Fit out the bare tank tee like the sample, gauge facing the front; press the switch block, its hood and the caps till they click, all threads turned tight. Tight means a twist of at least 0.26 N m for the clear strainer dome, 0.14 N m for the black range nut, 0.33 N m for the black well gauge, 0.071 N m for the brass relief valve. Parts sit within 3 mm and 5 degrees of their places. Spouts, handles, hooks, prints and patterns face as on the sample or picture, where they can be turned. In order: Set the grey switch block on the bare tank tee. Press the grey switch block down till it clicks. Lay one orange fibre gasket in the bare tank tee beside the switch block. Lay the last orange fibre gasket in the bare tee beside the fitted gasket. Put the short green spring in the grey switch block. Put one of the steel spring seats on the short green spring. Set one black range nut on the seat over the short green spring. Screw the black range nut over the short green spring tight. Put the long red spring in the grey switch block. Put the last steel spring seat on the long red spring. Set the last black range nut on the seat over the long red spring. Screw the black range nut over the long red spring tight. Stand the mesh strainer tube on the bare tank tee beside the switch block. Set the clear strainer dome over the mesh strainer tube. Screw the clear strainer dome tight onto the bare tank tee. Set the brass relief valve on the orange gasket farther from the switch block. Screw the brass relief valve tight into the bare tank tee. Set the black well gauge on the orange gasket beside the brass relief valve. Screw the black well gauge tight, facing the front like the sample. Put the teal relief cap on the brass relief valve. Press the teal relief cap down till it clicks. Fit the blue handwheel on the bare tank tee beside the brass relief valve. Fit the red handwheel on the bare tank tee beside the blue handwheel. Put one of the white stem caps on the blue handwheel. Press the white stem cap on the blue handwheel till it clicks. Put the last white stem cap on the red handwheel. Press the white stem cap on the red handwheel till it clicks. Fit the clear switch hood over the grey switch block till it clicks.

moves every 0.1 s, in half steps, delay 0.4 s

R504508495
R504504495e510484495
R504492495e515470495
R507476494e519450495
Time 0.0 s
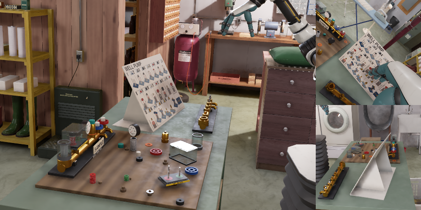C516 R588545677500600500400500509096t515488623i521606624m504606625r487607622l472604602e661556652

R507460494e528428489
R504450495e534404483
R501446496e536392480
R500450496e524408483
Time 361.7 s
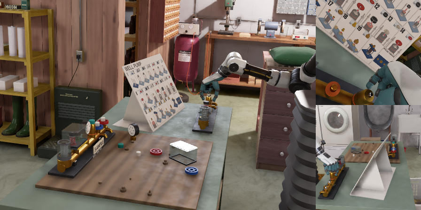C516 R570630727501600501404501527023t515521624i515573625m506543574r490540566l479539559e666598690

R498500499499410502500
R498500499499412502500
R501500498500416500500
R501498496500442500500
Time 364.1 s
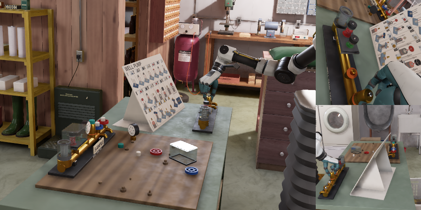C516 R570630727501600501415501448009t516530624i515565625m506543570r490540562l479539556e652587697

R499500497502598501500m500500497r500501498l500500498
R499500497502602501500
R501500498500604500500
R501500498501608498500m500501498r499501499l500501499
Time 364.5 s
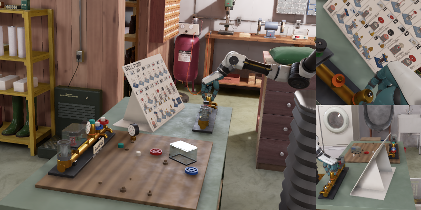C516 R570630727501600499401501510009t515530624i515565625m506543566r491540559l479540553e667592696

R500500500501610498500
R501500498503610499500
R501500498503608499500m500501500r500501499l500501499
R501500498501610498500
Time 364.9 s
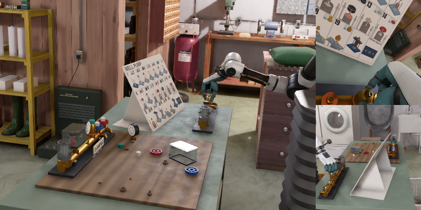C516 R570630727500600499424501565009t515530624i515565625m506543564r491541557l479540552e662603684

R500500500501608498500
R500500500501610498500
R501500498501606498500
R501500498501576498500
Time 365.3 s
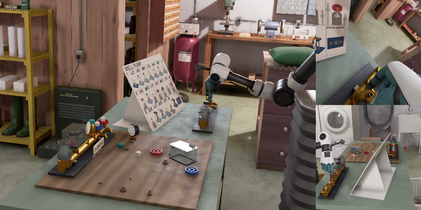C516 R570630727499600499489501599009t515530624i515564625m506545563r490542557l478542551e644607670

R503500499501534498500
hold
hold
Rt505530488i505470487r500501500
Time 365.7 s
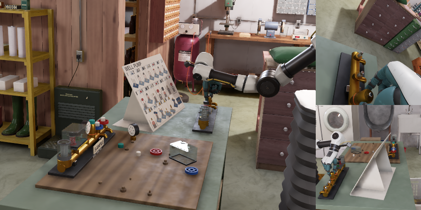C516 R570630727499600500565501576010t514530624i515564625m506545563r490542556l478542551e624596666

Rt502513496i502487496
Rt499499500i499501500r500499500
R500500500498498499500t500497500i499503500r500499500
R501500498498490499500t500496500i499505500
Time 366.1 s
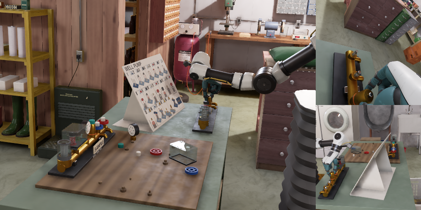C516 R570630727500600500571500571010t514530624i515564625m506545563r490542556l478542551e621593666

R501500496500476500500t501492500i500509500m500498503r500499504l500498503
R503500497500442500500i499506500m500499506r500499503l500499503
R503500499500408500500t501496500i500503500r500499507l501498506
R503500499500388500500t501500500m500500506l501499503
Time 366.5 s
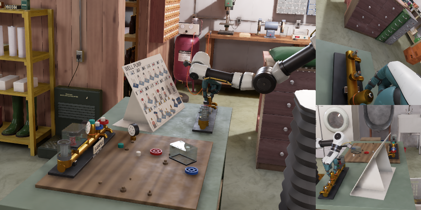C516 R570630727500600499570501572014t513526624i515567625m506545563r490542556l478542551e620593666

R501500496499382502500m500500506
R501500496499382502500r500500502l500500502
R501500498502382501500r500500502
R499502497502382501500
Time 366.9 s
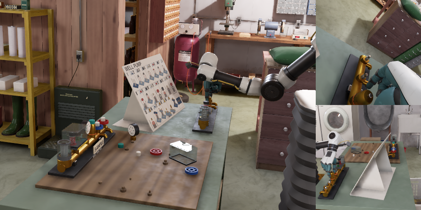C516 R570630727500600499530501595024t514520624i515573625m506544568r490541561l478540555e630600666

R500502496499382502500r500500502l500500502
R500500496497384501500
R501500498497390501500
R501500498497400501500
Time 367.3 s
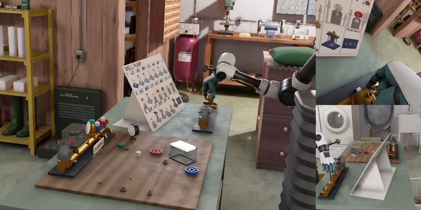C516 R570630727501600500460501592023t515521624i515573626m506544574r490541564l478540557e651607674

R500500500497406501500
R498500499497410501500
R497500501500410500500
R500500500500410500500
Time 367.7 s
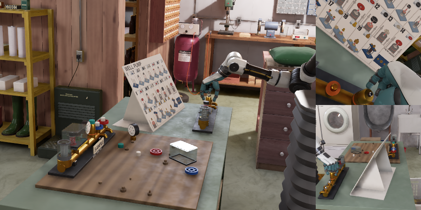C516 R570630727501600501404501527023t515521624i515573626m506544574r490541566l478540559e666598691

R500500500500410500500
R501500498500412500500
R499500497500416500500
R500498496498442499500
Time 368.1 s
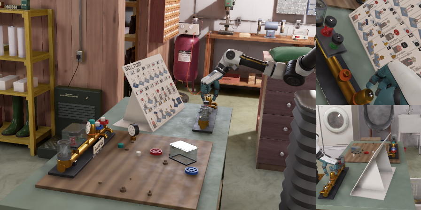C516 R570630727501600501404501472023t515521624i515573626m506544574r490541566l478540559e662590698

hold
R503500497500494500500
hold
hold
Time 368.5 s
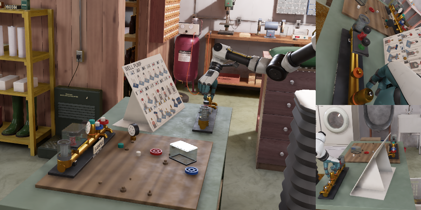C516 R570630727500600501442501419023t515521624i515573626m506544574r490541566l478540559e642584695

Rt500505500i500495500
hold
Ri500495500
R503500499502502501500t500504500i500494500
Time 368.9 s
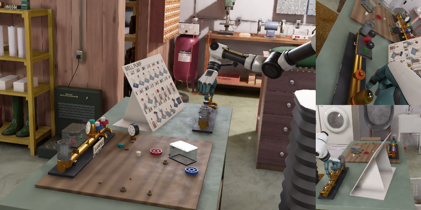C516 R570630727500600500447500415023t515521624i515573626m506544574r490541566l478540559e637581694

Rt500504500i500494500
R503500497t500504500i500494500
Rt500499500i500497499
R503502499500506500500t501513496i502485495m500500499r500500498l501500499
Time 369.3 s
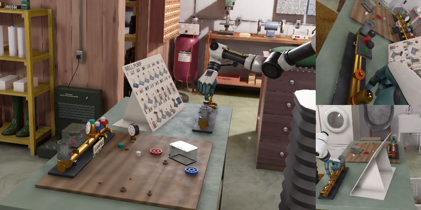C516 R570630727500600500447500415015t515526624i515568626m506544574r490541566l478540559e637581694

R502502501500536500500t503526490i505473489m500500497r500500497l501500497
R504502501501568498500t504536484i507465483
R505500498500586500500t504534485m500500497r500500497
R504500495499592502500m500500497r500500497l500500498
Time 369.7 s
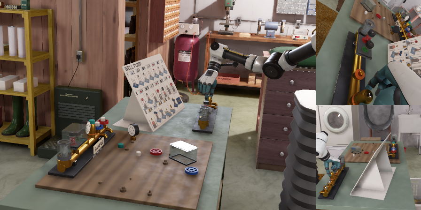C516 R570630727500600501446501416013t515527625i515566626m506544574r490541566l478540559e638582695

R503500497499592502500t506533486m500500497l500500498
R501500498500594500500m500500497r500500497l500500498
R501500498502594501500m500500497r500500497l500501498
R501500498502594501500
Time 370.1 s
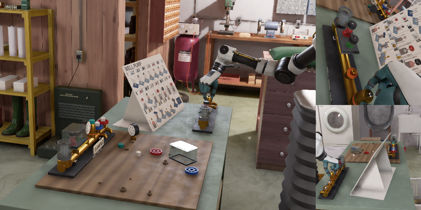C516 R570630727501600500414501449009t513530623i516565625m506544570r490540563l479540556e652587697

R501500498502596501500t506533485m500500497r500501497l500501498
R501500498500602500500
R501500498500604500500
R501500498500608500500m500501498r499501499l500501499
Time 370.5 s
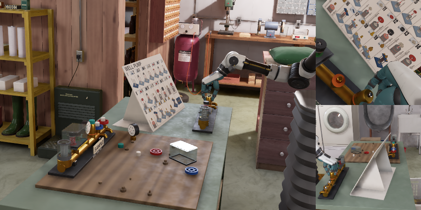C516 R570630727501600500400501503009t514530624i515564625m507544567r491540560l479540554e667592696

R501500498503608499500
R501500498501608498500
R501500498501608498500r500501499
R501500498501608498500
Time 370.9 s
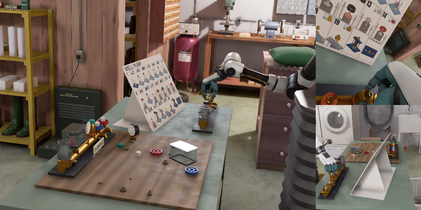C516 R570630727500600499431501572009t515530624i515564625m507544564r491541557l478541552e662603684

R501500498501606498500
R501500498501606498500
R501500498501606498500
R503500499501572498500
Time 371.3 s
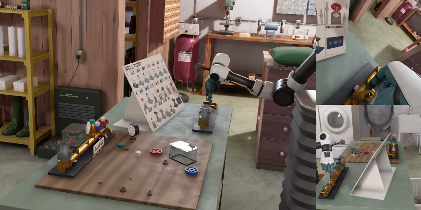C516 R570630727499600499490501599010t515529624i515564625m507545562r490542556l478542551e644606670

R503500499500534500500
hold
hold
R503500499500498500500t505529488i506471487
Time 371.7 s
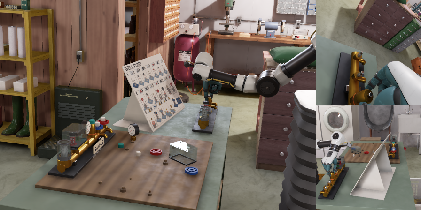C516 R570630727500600499565501576010t515530624i515564625m507545562r490543556l478542551e624596666

Rt502513496i502487496
Rt500499500i500501500
R501500498t500498500i500503500
R501500498500492500500t500496500i500505500
